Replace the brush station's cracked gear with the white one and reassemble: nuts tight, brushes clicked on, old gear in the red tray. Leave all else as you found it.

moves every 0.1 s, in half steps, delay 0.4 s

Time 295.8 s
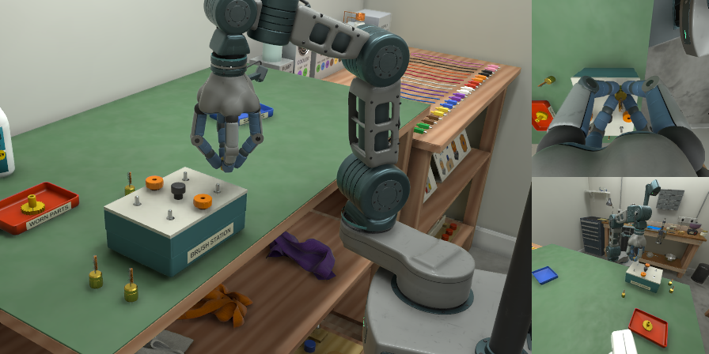C525 R487615500500600500519500402014t500484657i516500657m500517657r484500657e552571527

hold
Rr515500492
Rm500483491
hold
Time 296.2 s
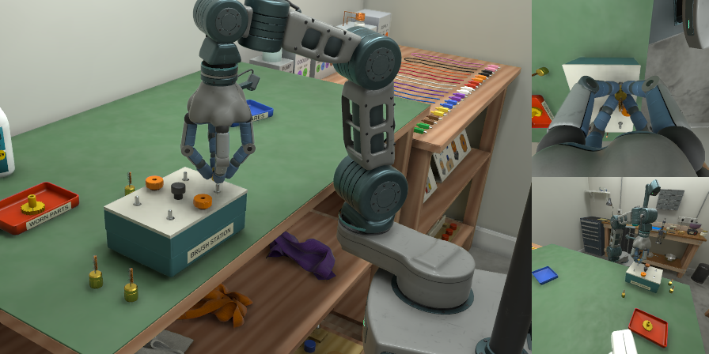C525 R485616496500600500519500402014t500484657i516500657m500517657r484500657e547572524

hold
hold
R501504501
R500508500
R501518499
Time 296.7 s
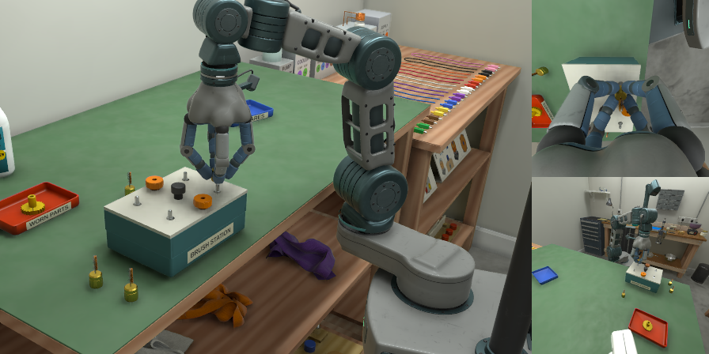C525 R485616495500600500519500402014t500484657i517500657m500517657r483500657e548572524

R501524499
R501516501
Ri482500490m500482490r517500491
Rt500512494i480500489m500480489r519500490
R499504499t500514493i478500487m500477487r521500488
